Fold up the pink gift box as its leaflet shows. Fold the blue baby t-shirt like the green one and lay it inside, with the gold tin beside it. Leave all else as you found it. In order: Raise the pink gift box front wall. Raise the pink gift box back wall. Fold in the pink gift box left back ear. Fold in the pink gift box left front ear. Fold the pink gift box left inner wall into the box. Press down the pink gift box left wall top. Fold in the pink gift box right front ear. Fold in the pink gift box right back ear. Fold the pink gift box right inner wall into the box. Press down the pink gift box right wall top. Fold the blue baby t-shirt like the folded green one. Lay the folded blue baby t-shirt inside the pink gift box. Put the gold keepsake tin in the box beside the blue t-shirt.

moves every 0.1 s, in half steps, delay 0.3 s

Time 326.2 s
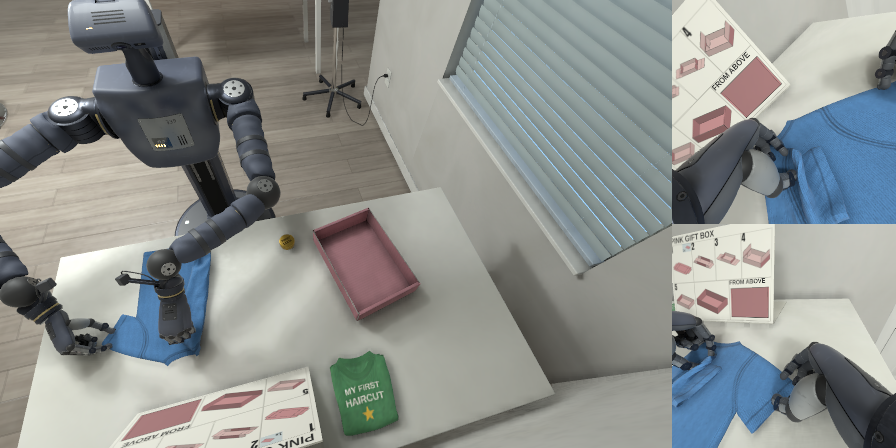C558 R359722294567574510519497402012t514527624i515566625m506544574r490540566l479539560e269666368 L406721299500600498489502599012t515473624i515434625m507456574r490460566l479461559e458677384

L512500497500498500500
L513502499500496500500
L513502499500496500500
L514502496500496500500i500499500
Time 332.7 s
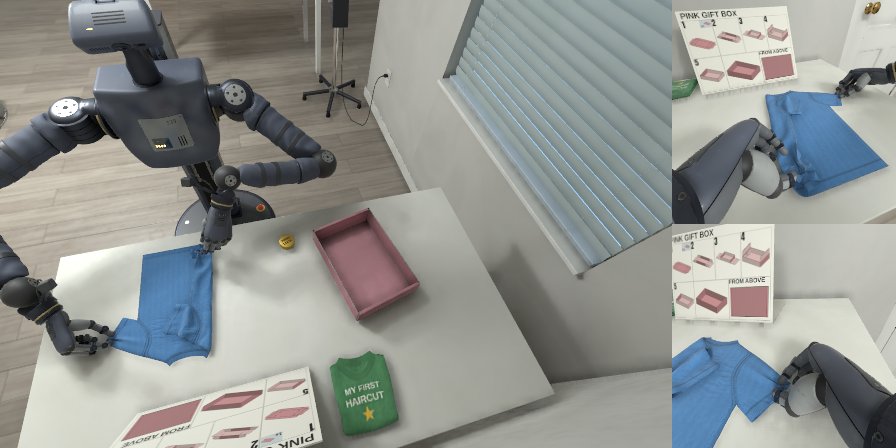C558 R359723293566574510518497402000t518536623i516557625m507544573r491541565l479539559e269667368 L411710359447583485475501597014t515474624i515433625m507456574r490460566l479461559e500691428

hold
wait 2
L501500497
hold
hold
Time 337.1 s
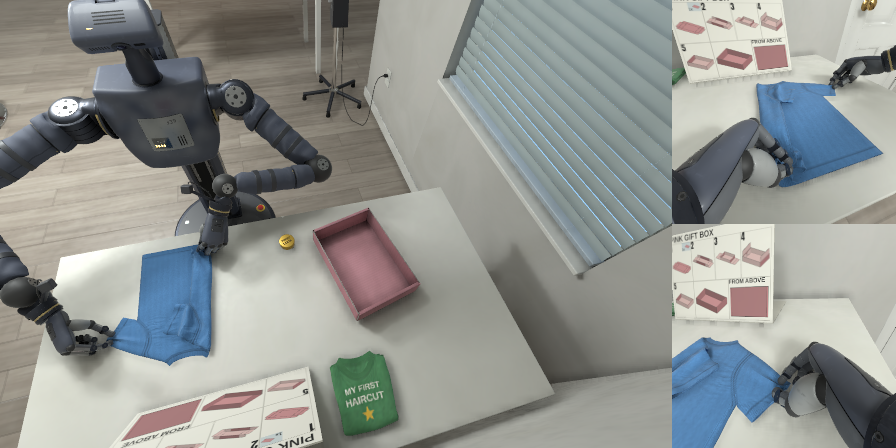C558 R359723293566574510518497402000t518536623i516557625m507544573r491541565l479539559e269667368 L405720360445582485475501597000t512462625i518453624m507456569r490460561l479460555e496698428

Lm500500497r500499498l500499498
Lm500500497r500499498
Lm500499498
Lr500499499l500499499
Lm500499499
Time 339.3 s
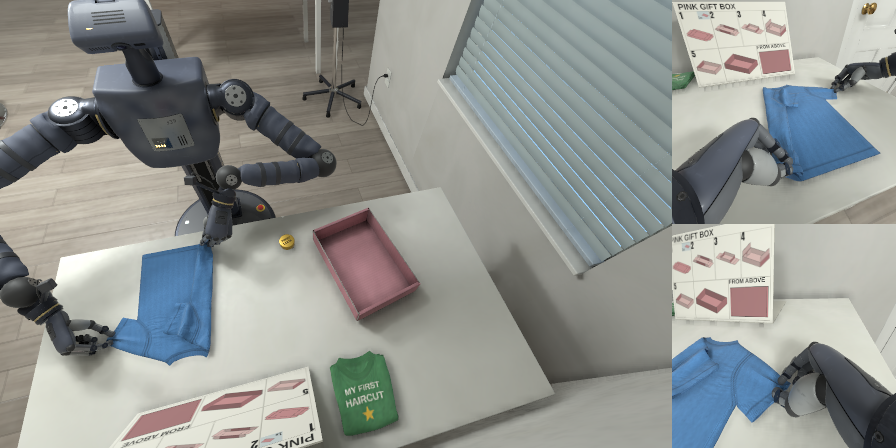C558 R359723293566574510518497402000t518536623i516557625m507544573r491541565l479539559e269667368 L409714364446583485475501597000t512462625i518452625m507455563r490457556l478458551e500694431

L519492509501500493500
L517494508502500495500
L513496505503500496500
L508498503501500497500
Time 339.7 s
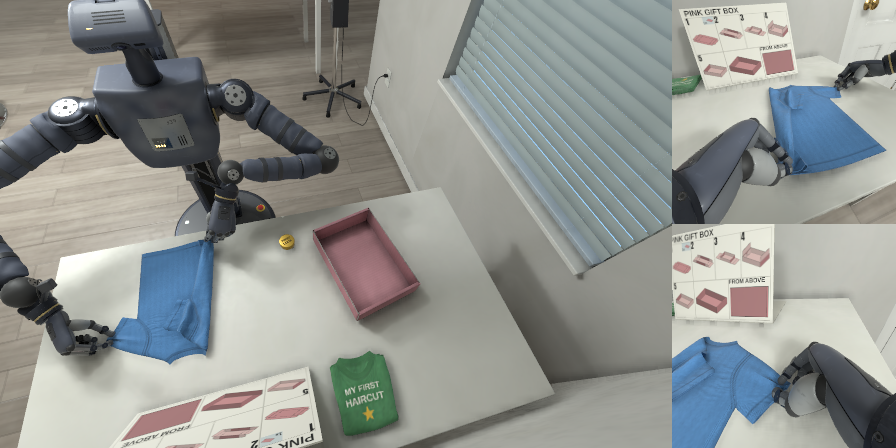C558 R359723293566574510518497402000t518536623i516557625m507544573r491541565l479539559e269667368 L412712366449585486475501597000t511461625i517451625m507455563r490457556l478458551e502691432

hold
hold
Li504522490
hold
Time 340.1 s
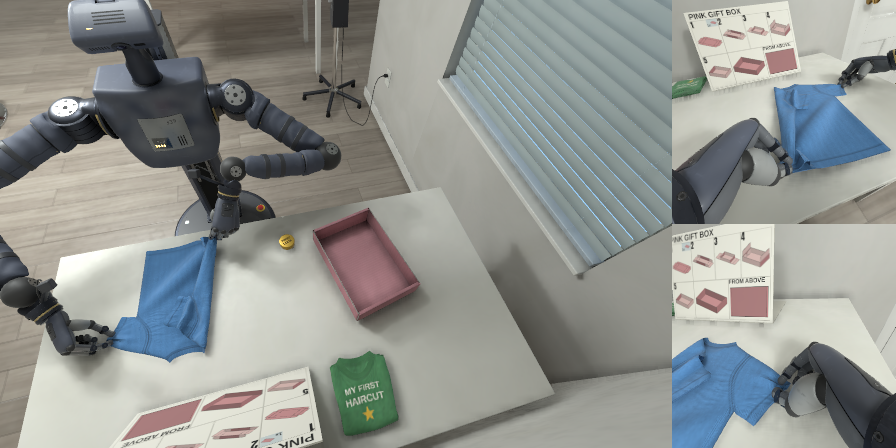C558 R359723293566574510518497402000t518536623i516557625m507544573r491541565l479539559e269667368 L416710367452587486474501597000t511461625i517451625m507455563r490457556l478458551e503688433

hold
hold
hold
hold
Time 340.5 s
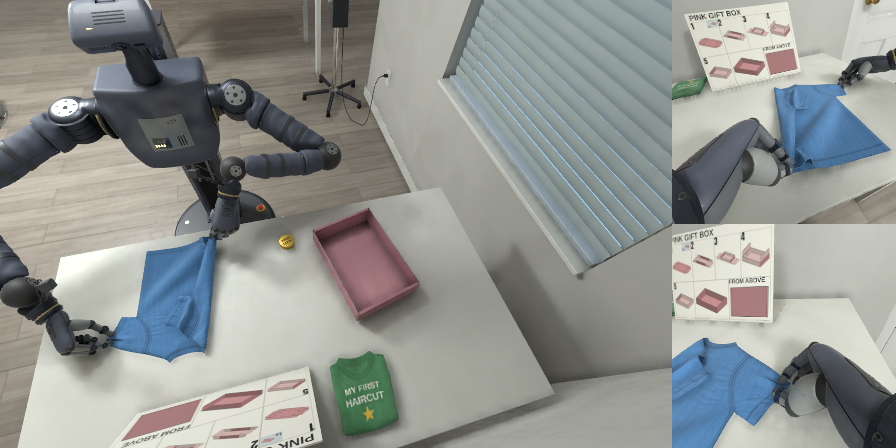C558 R359723293566574510518497402000t518536623i516557625m507544573r491541565l479539559e269667368 L416710367452587486475501597000t512462625i517452625m507455563r490457556l478458551e503688433

L501500497502502495500
L498500496504502489500
L495498494505502482500
L494500492506500475500
L491500491507502472500
L489500492507502472500e469484433
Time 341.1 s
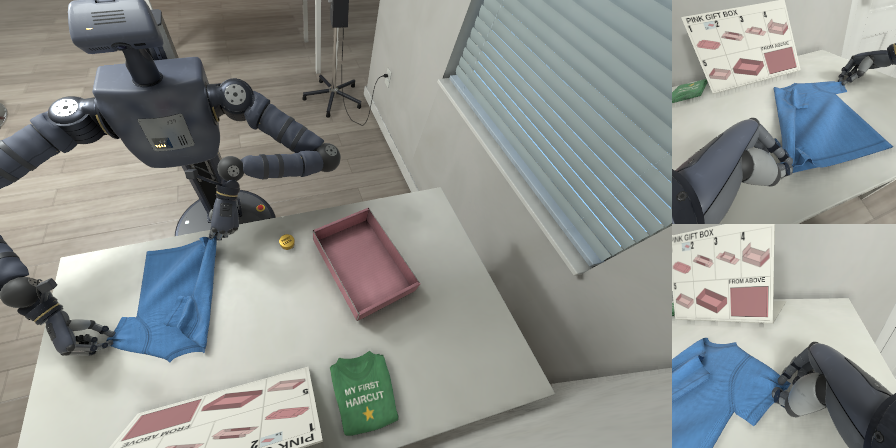C558 R359723293566574510518497402000t518536623i516557625m507544573r491541565l479539559e269667368 L416711367457589488476501597000t512461625i517452625m507455563r490457556l478458551e502688431

L489500492507502472500
L489502492506502471500
R501506502 L489502492506502471500
L488502493507502472500
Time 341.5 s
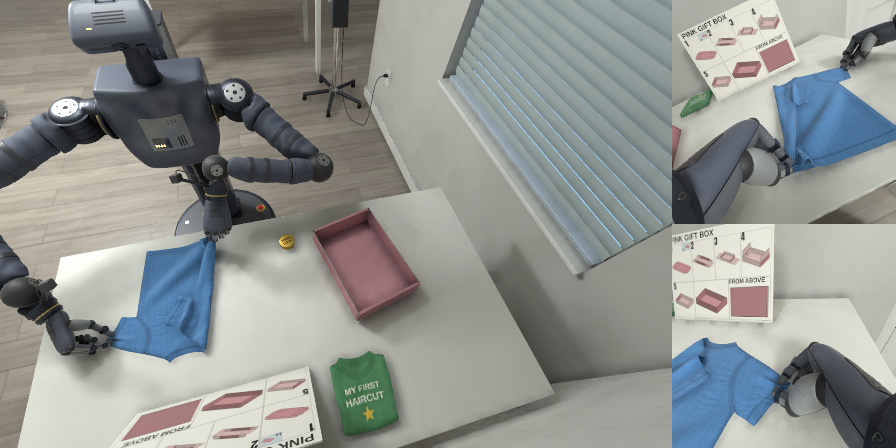C558 R359723293566574510518497402000t518536623i516557625m507544573r491541565l479539559e269667368 L415711366472596492477501597000t511461625i517452625m507455563r490457556l478458551e497686418

L486504493507502472500e461470445
L486506493507502472500e461454445
L485506492507502472500e459448446
L483508492507500472500e451452448
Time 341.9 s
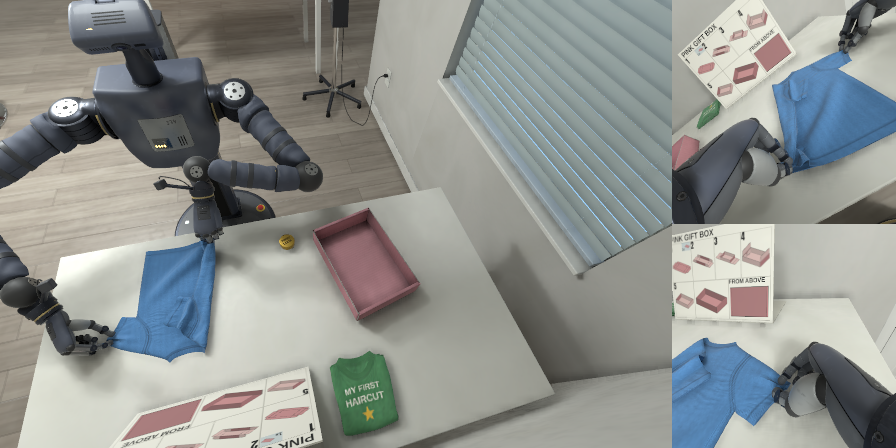C558 R359723293566574510518497402000t518536623i516557625m507544573r491541565l479539559e269667368 L413711364493600497478501598000t511461625i517452625m507455563r490457556l478458551e488683406

R500508500 L481510493506500471500e448450449
L480510494505502473500e448450456
L480512494505502473500e441454459
R501506502 L481512493507500472500e436454462
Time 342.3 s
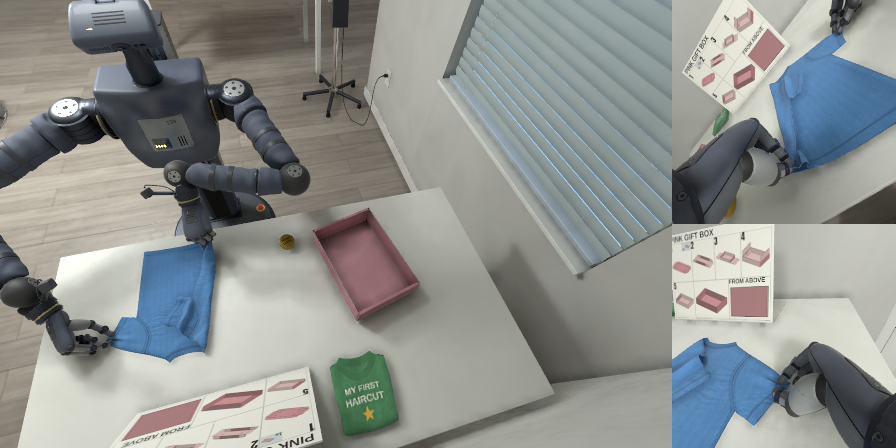C558 R359723294566574510518497402000t517536623i516557625m507544573r491541565l479539559e269667368 L411713363514599502480501598000t511461625i517451625m507455563r490457556l478458551e479674395

L481512493507500472500t506476491e436458466
R500508500 L481512493507502472500e435460470
L482514495507502472500e431460475
R501508502 L484514494504500471500e428464478
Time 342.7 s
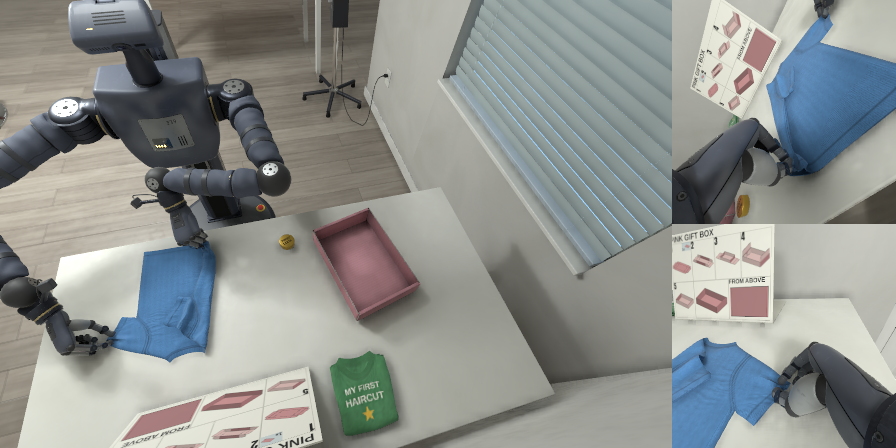C558 R359723293566574510518497402000t518536623i516557625m507544573r491541565l479539559e269667368 L407715362536593506481501598000t511461625i517451625m507455563r490457556l478458551e467663386

L484516494505500473500e428470483
L484516494506500475500
L488512497504500480500
L493510499502500486500e464496495
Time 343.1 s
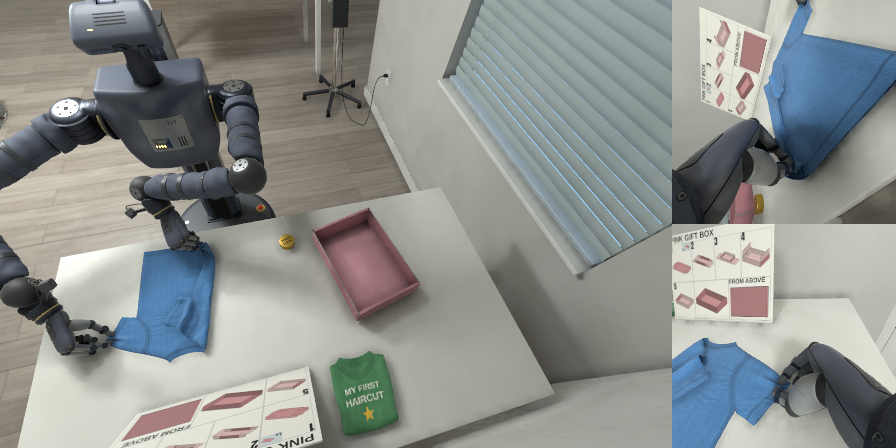C558 R359723293567574510518497402000t518536623i516557625m507544573r491541565l479539559e269667368 L404718361555583509481502598000t511460625i517451625m507455563r490457556l478458551e452655380

L496504497501500493500
hold
hold
hold
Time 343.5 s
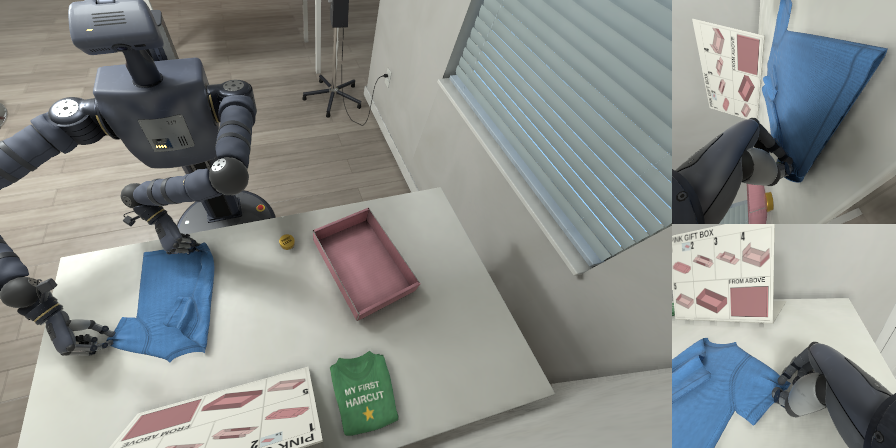C558 R359723293566574510518497402000t518536623i516557625m507544573r491541565l479539559e269667368 L402720361566574511481502598000t511460625i517451625m507455563r490457556l478458551e441653378

L501498502501500506500
L504496503499500512500e526508503
L505492502496500520500
L508490503495500527500e549486510
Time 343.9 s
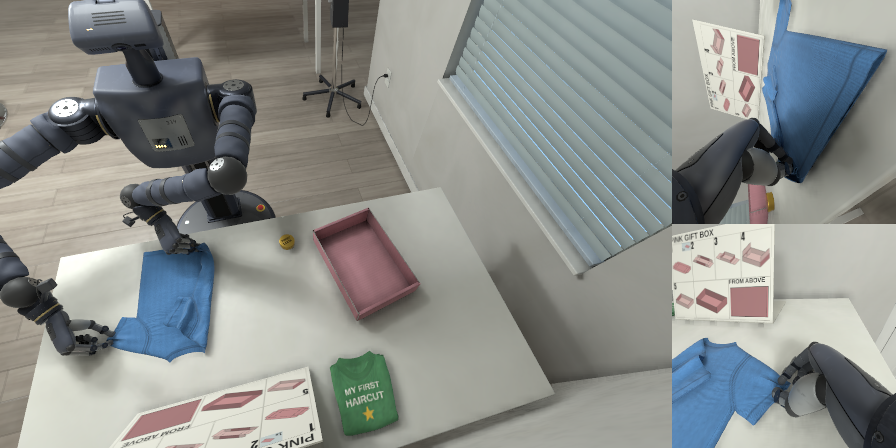C558 R359723293566574510518497402000t518536623i516557625m507544573r491541565l479539559e269667368 L402720361566574511481501598000t511460625i517451625m507455563r490457556l478458551e440653378

L508490503495500531500e551466514
L506492504496500533500e550466517
L506496504495498531500e552480518
L506498504493498532500
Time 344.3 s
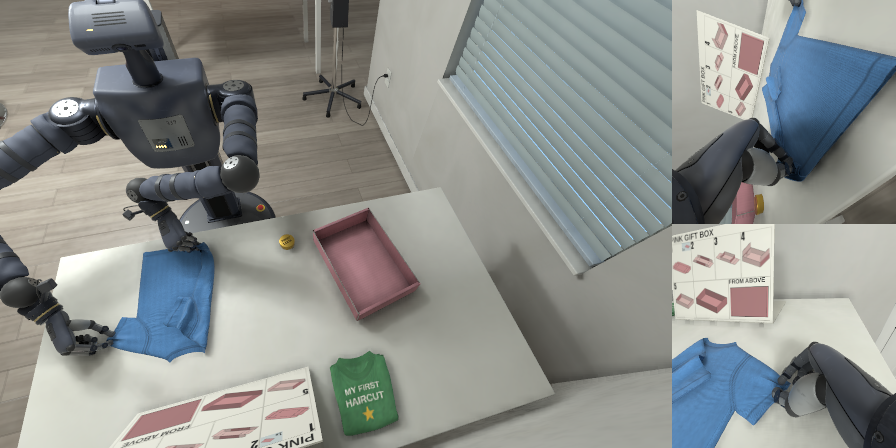C558 R359723293566574510518497402000t518536623i516557625m507544573r491541565l479539559e269667368 L403718361553585509481501598000t511460625i517451625m507455563r490457556l478458551e448652379

L504500503493500532500
L504502503493500532500
L504506503493500532500
L502506504494500529500
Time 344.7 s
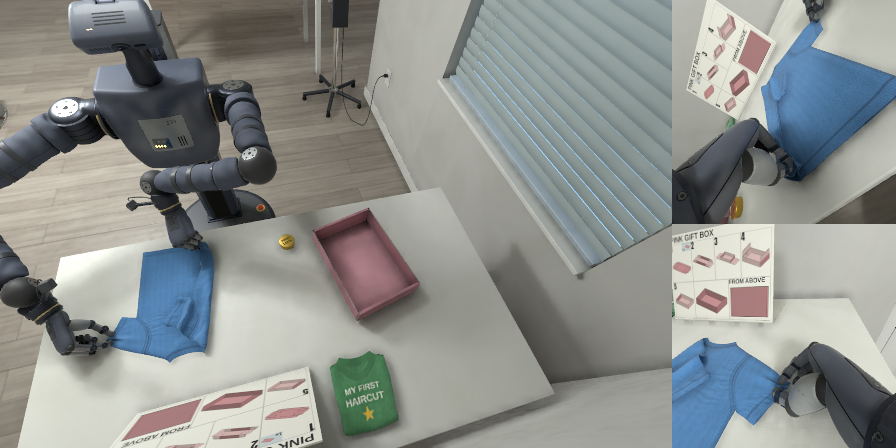C558 R359723293567574510518497402000t518536623i516557625m507544573r491541565l479539559e269667368 L403718362534594506481501598000t511461625i517451625m507455563r490457556l478458551e459648383

L502506504496500524500
L501506502497500517500
hold
hold
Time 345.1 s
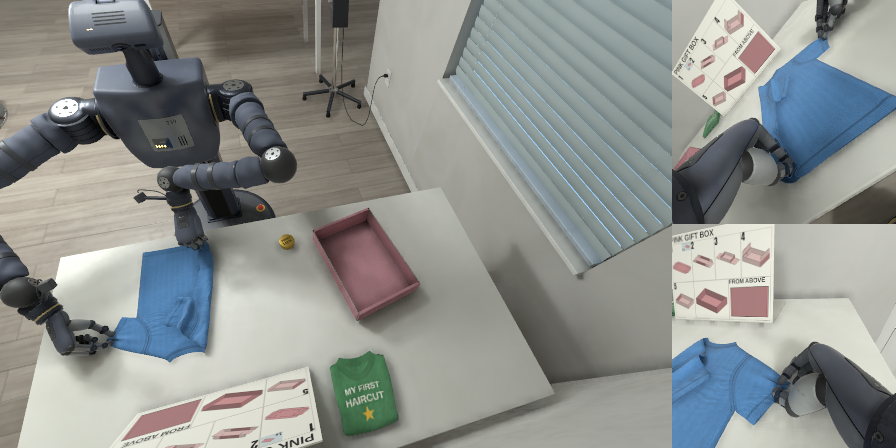C558 R359723293566574510518497402000t518536623i516557625m507544573r491541565l479539559e269667368 L402719363509600501480501598000t511461625i517452625m507455563r490457556l478458551e471652388

hold
Lt506479492i503518491m500500501r500500501l500500501
R501506502 Lt505491496i501505497m500501505r500502504l500500503
Lt504505499i498489501m500501509r500502507l501502506
Lt504510500i497484501m500499507r500502508l501502507
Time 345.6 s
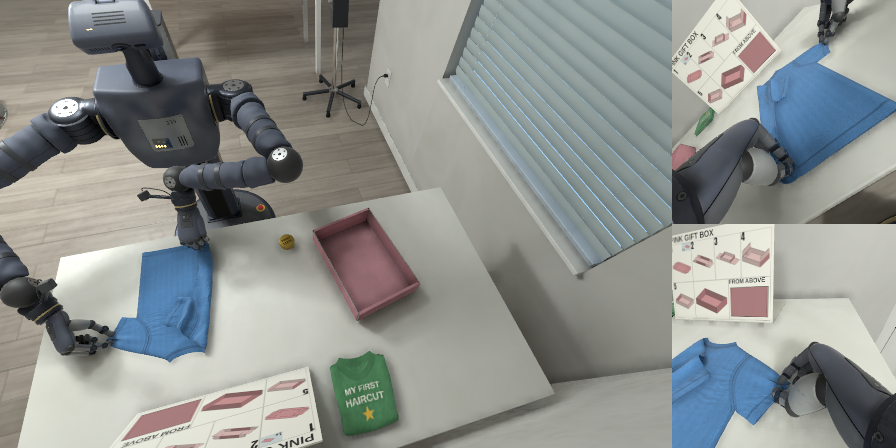C558 R359723293567574510518497402000t518536623i516557625m507544573r491541565l479539559e269667368 L402719363504600500480501598000t511461625i517452625m507455563r490457556l478458551e475654390

Lt505511500i497483501m500500506
R500508500 Lt502507500i499490500m500501504r500501503l500501503
Li500497500r500500502
R501506502 Lt499500500i500501500r500500501
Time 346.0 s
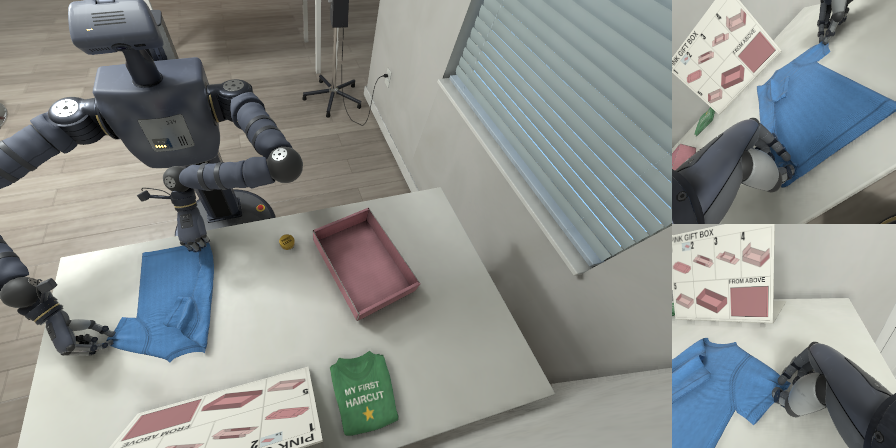C558 R359723294566574510518497402000t518536623i516557625m507544573r491541565l479539559e269667368 L402719363504600500480501598004t514467624i516440625m507455571r490459563l479460557e475654390

Lr500500501
R500508500
hold
L500496500
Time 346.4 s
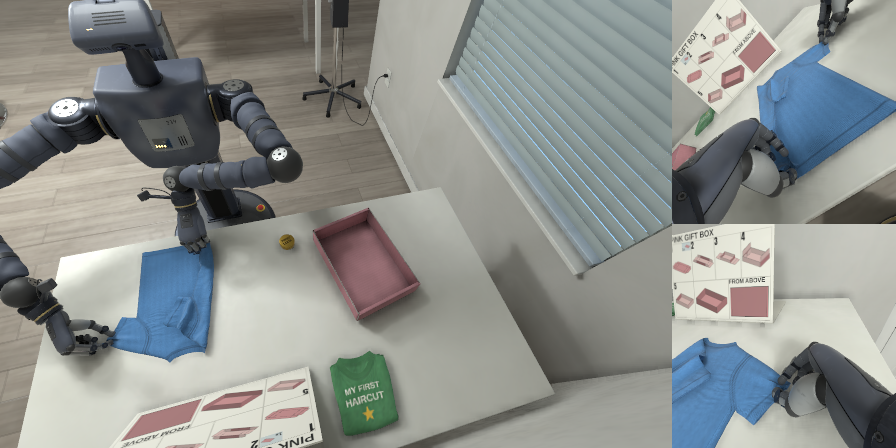C558 R359723294566574510518497402000t518536623i516557625m507544573r491541565l479539559e269667368 L402719363504600500480501598011t515471624i515435625m507457574r490459566l478461559e475654390

L499492498
L501488497
L501482497
L501474497e499478503
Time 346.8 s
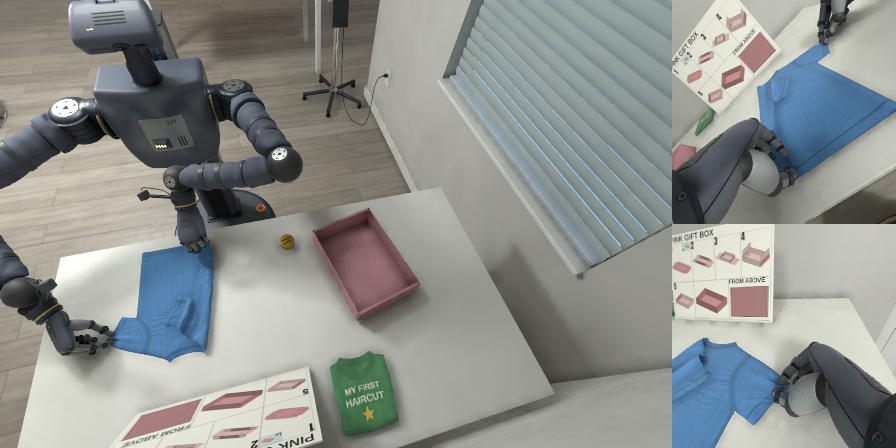C558 R359723293566574510519497402000t518536623i516557625m507544573r491541565l479539559e269667368 L402719363504600500480501598010t515471624i515436625m507457574r490460566l478461559e475654390

L502470495500502500500
L501472493500504500500
L505476482499510503500
L511480462501518502500
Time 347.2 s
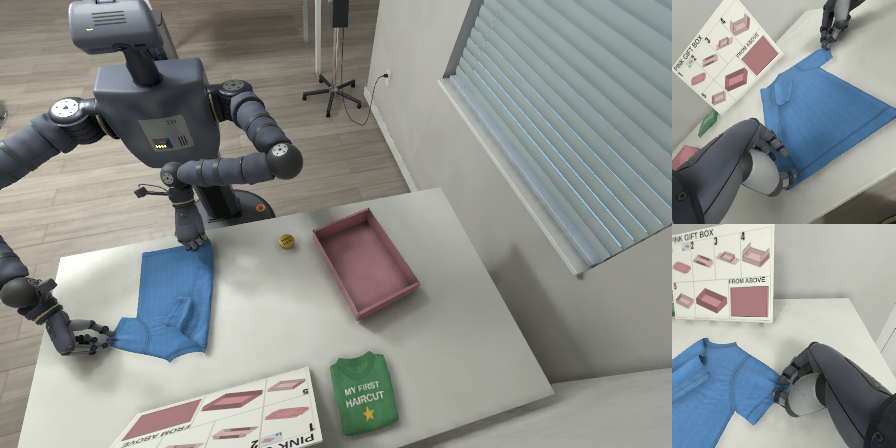C558 R359723293566574510519497402000t518536623i516557625m507544573r491541565l479539559e269667368 L402714363504600499480501598010t515471624i515436625m507457574r490460566l478461559e475651390

L516482440501524502500
L519482423499524503500e528492522
L522484410499524503500e521496517
L522488406499524503500e514500511
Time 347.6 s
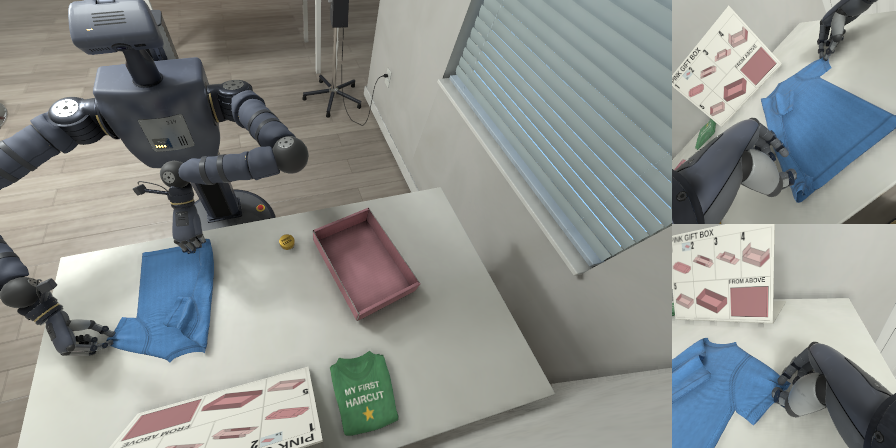C558 R359723293566574510519497402000t518536623i516557625m507544573r491541565l479539559e269667368 L404709357503600499490501600010t515471624i515436625m507457574r490460566l478461559e478648393

L521492408499524503500e510506507
L518496416499522503500e499510498
R501510502 L514500425499522503500e495512494
L510504431499520503500e489508490
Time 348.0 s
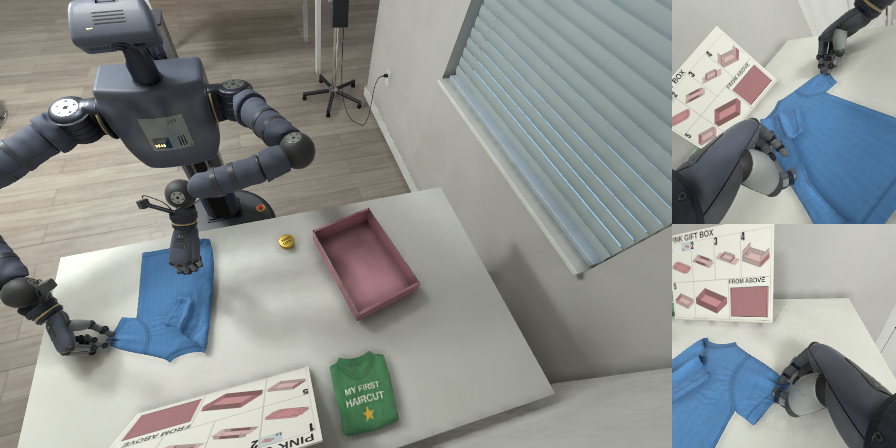C558 R359723293567574510518497402000t518536623i516557625m507544573r491541565l479539559e269667368 L408706338501600499508501600010t515471624i515436625m507457574r490460566l479461559e483647396

R501508502 L509506434500520500500e485510487
L509508434500520500500e482514484
L507510435500520500500
L505512436498518501500
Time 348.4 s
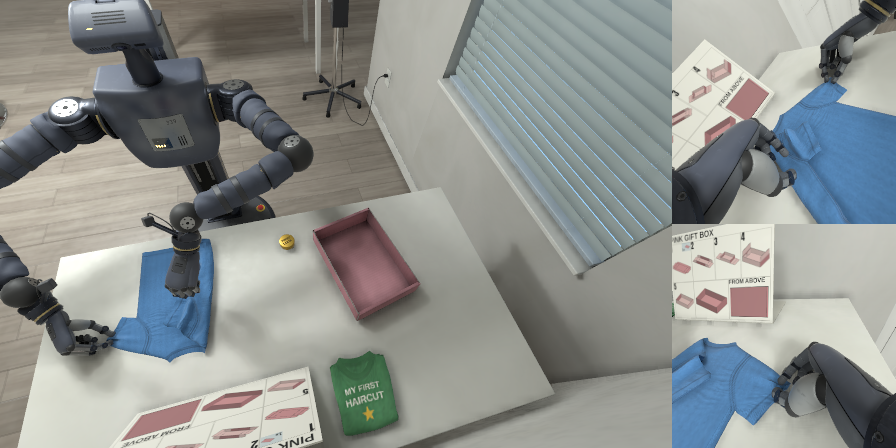C558 R359723293567574510518497402000t518536623i516557625m507544573r491541565l479539559e269667368 L411706322500600499524501597010t515471624i515436625m507457574r490460566l479461559e482649395

L503516439498518501500
L503518439499520498500
L502518448499518498500
L500516462498512501500
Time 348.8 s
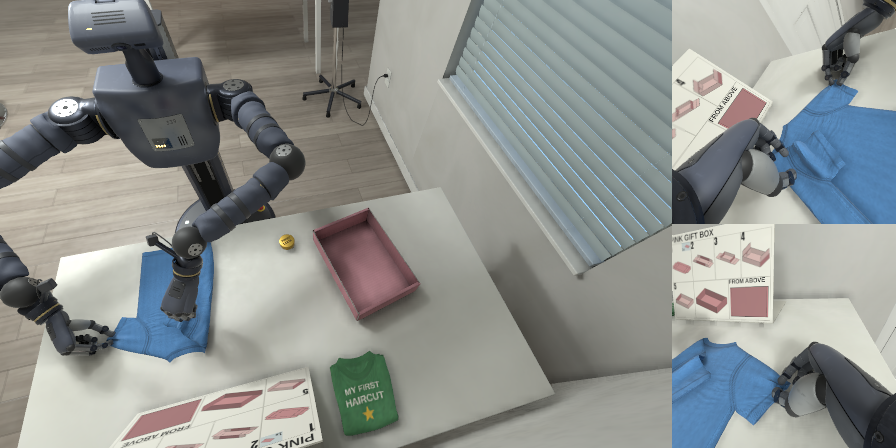C558 R359723293566574510518497402000t518536623i516557625m507544573r491541565l479539559e269667368 L412707310499600499536501593010t515471624i515436625m507457574r490460566l479461559e476653391

L501510479498506501500
L500504491
hold
hold
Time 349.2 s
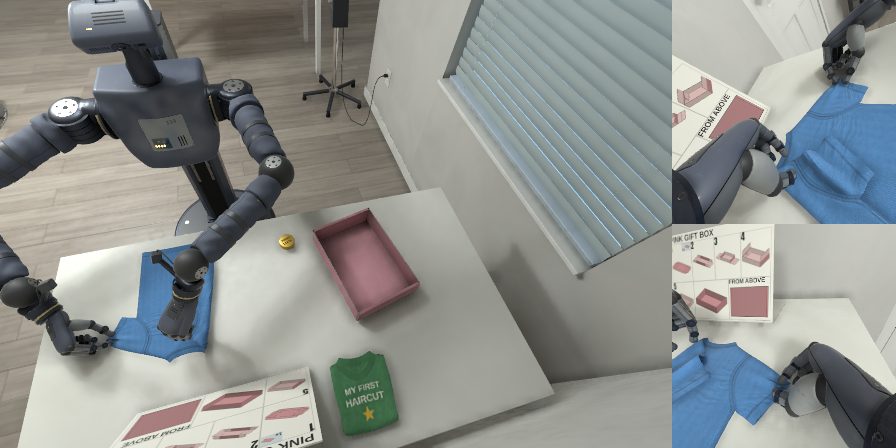C558 R359723293566574510518497402000t518536623i516557625m507544573r491541565l479539559e269667368 L412711299499600499548501588010t515471624i515436625m507457574r490460566l479461559e469658387

hold
L503506496
L504510494
L505516491
L506520489
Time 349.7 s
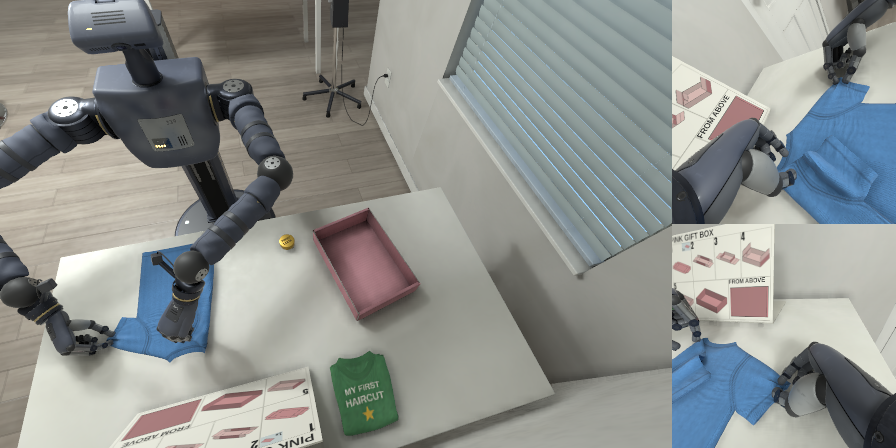C558 R359723293566574510518497402000t518536623i516557625m507544573r491541565l479539559e269667368 L412711298499600499548501588010t515471624i515436625m507457574r490460566l479461559e468659386

L506524489
L505522491
L504520494
L504518494
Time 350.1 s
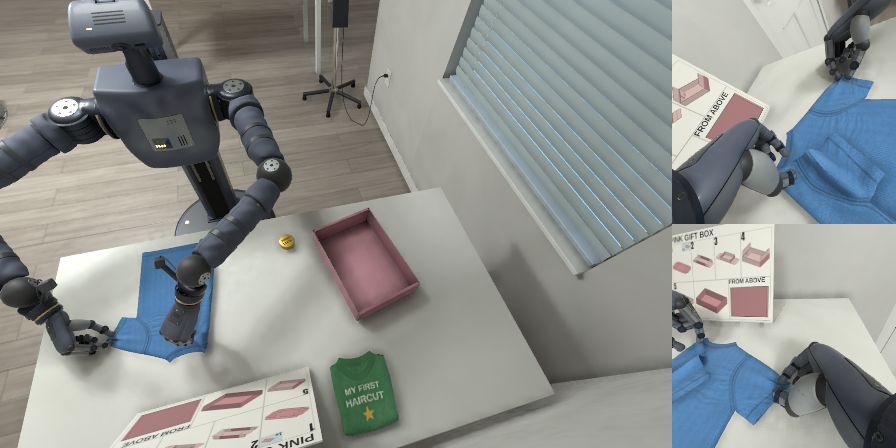C558 R359723293566574510518497402000t518536623i516557625m507544573r491541565l479539559e269667368 L413714297499600499548501588010t515471624i515436625m507457574r490460566l479461559e467661386

L503516496
L501514497
L501512497
hold
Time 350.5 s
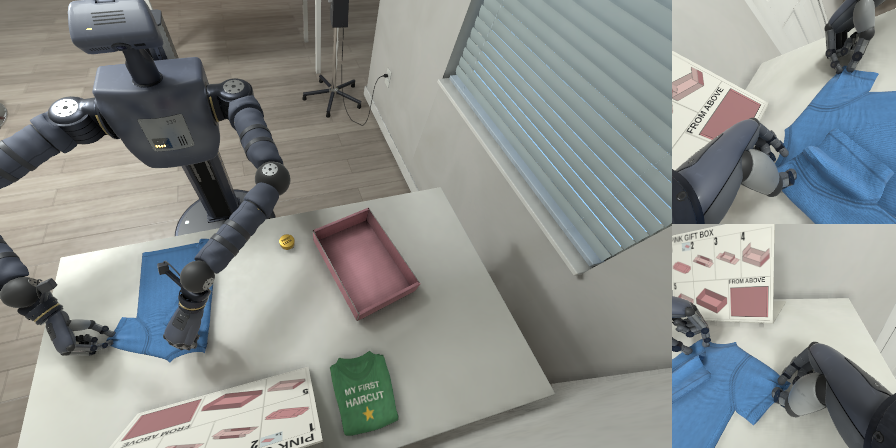C558 R359723293566574510518497402000t518536623i516557625m507544573r491541565l479539559e269667368 L413718296499600499548501588010t515471624i515436625m507457574r490460566l479461559e466664385

L500504500
L500502500
Le499494498
Lt501499500
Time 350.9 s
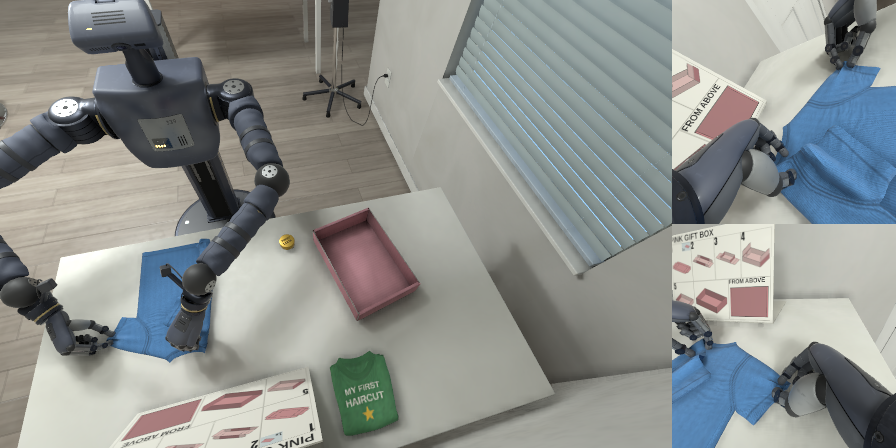C558 R359723293566574510518497402000t518536623i516557625m507544573r491541565l479539559e269667368 L414721295499600499548501588010t515471624i515436625m507457574r490460566l479461559e466665385

hold
Lt500496500i500504500
Lt500495500i500505500
Li501505500
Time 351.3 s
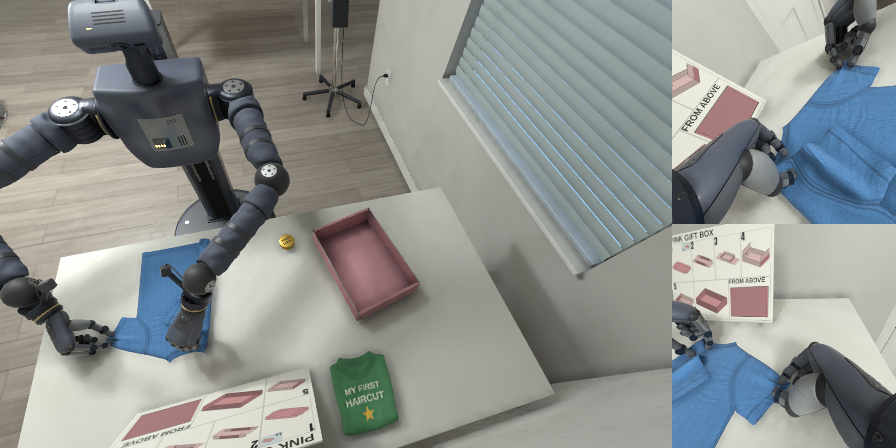C558 R359723293566574510518497402000t518536623i516557625m507544573r491541565l479539559e269667368 L414721295499600499548502588010t515471624i515436625m507457574r490460566l479461559e466664385

Lt500496500i501506500
Lt500496500i501505500
Lt500496500i500506500
Lt500495500i500506500
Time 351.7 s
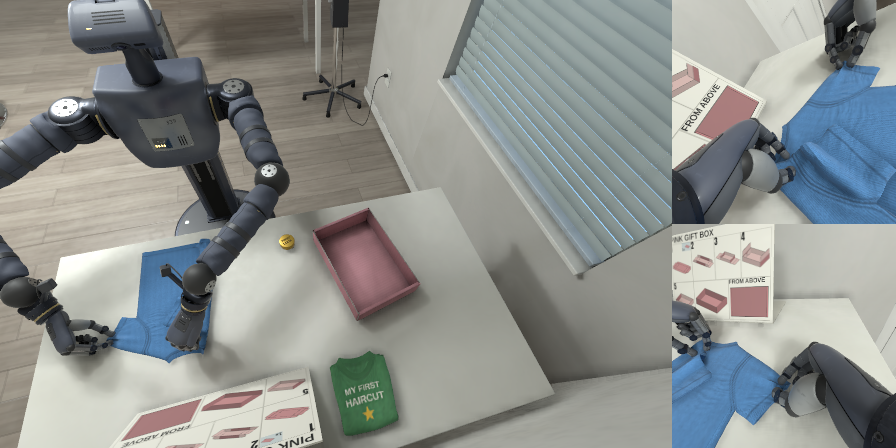C558 R359723293566574510518497402000t518536623i516557625m507544573r491541565l479539559e269667368 L414721295499600499548501588003t515467624i516440626m507457574r490460566l479461559e466664385

Lt500495500i501506499
Lt500495500i501506499
Lt500494499i501506498
Lt500492499
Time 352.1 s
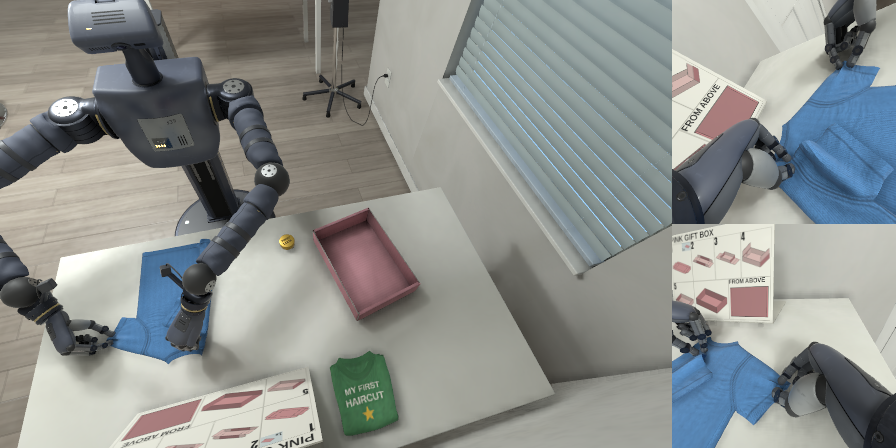C558 R359723293566574510518497402000t518536623i516557625m507544573r491541565l479539559e269667368 L414721295499600499548501588000t515463625i516446626m507457574r490460566l479461559e466664385

Lt500492498
Lt501486495i502513495m500500497r500500497l500499498
Lt502480492i504520492l501500497
Lm500500497r500500497l501499497
Lm500500497r500500497l501499498
Lt502479492m500500497r500500497l501500498
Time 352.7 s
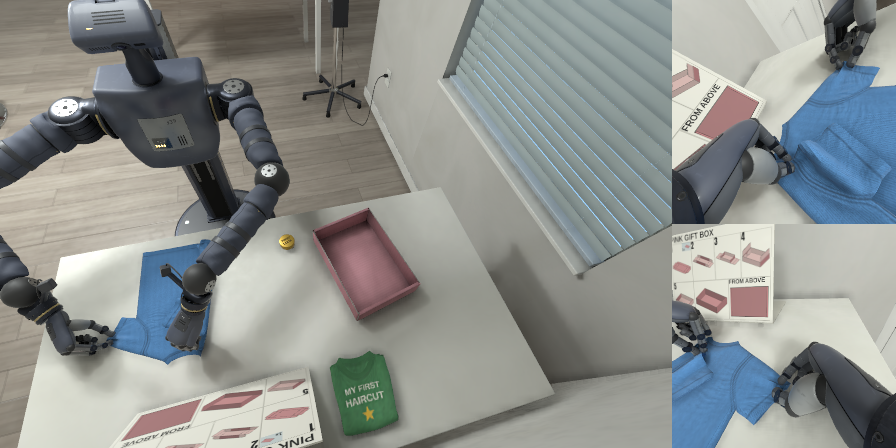C558 R359723293566574510518497402000t518536623i516557625m507544573r491541565l479539559e269667368 L414721295499600499548501588000t515461626i516446626m507457574r490460566l478461559e466664385

Lm500500497r500500497l500500498
Lm500500497r500500497l500500498
Lm500500497l500500498
Lm500500497r500499497l500499498
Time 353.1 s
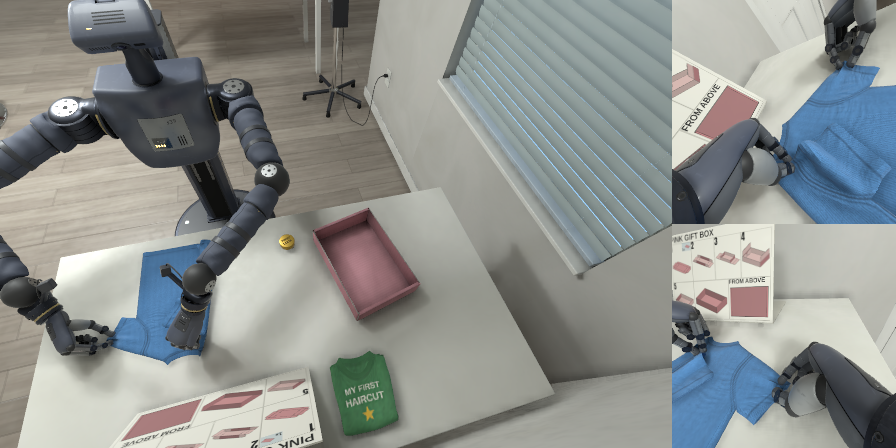C558 R359723293566574510518497402000t518536623i516557625m507544573r491541565l479539559e269667368 L414721295499600499548501588000t515461625i516447626m507457569r490460561l479460555e466664385

Lm500500497l500499498
hold
Lm500499498r499499499l500499499
Ll500499499
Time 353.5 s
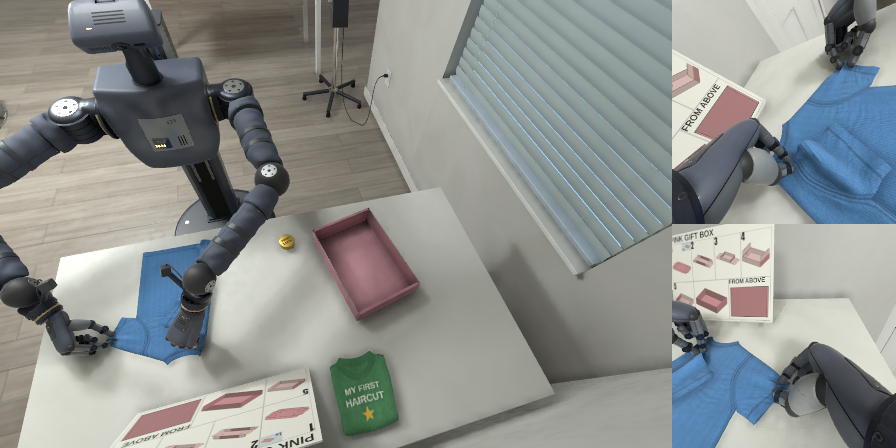C558 R359723293566574510518497402000t518536623i516557625m507544573r491541565l479539559e269667368 L414721295499600499548501588000t515461625i516447626m507457565r490459558l479459553e466664385

Lm500499499r500499499
Lr500499499
hold
L500498500
L502496499r500499500
L503492496
L503488496
L503488496
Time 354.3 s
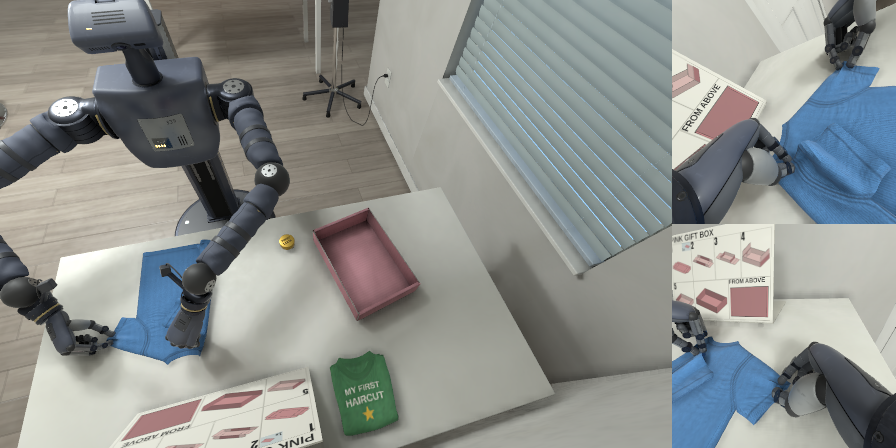C558 R359723293566574510518497402000t518536623i516557625m507544573r491541565l479539559e269667368 L414720295499600499548502588000t515461625i516447626m507455563r490458556l478458551e466664385

L507492497500498500500
L511494495500494500500
L512494492500490500500
L514496491500488500500
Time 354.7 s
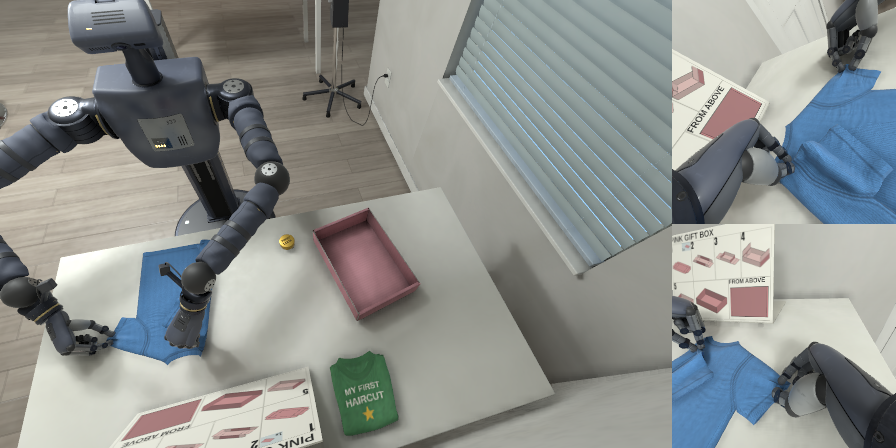C558 R359723293566574510518497402000t518536623i516557625m507544573r491541565l479539559e269667368 L414718295499600499548502588000t515461625i516447626m507455563r490457556l478458551e466663385

L515498491500488500500
L515498493500490500500
L511498495500492500500
hold
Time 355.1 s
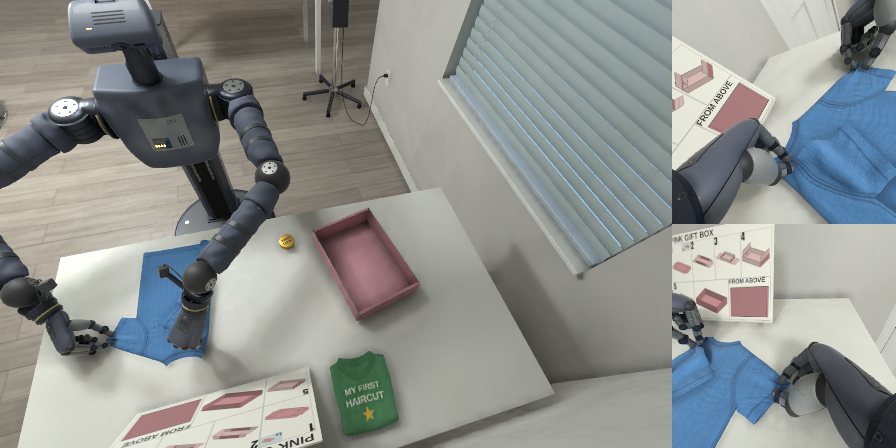C558 R359723293567574510518497402000t518536623i516557625m507544573r491541565l479539559e269667368 L417717293499600499541502591000t515461625i516447626m507455563r490457556l478458551e466662385

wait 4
L504502498
L506502499500498500500
L509502500500494500500
L512500501500492500500
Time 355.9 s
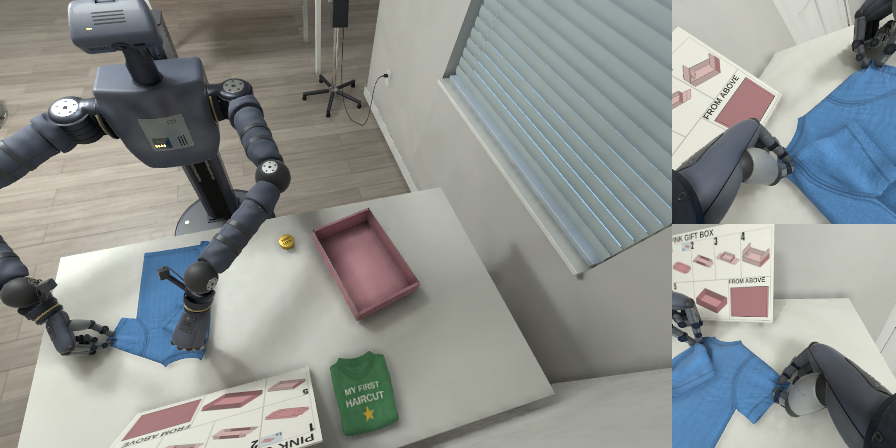C558 R359723293566574510518497402000t518536623i516557625m507544573r491541565l479539559e269667368 L419717293500600498537502593000t515461625i516447626m507455563r490457556l478458551e466661385

L512502501500492500500
L510502502500494500500
L508504503502494499500
L510506502
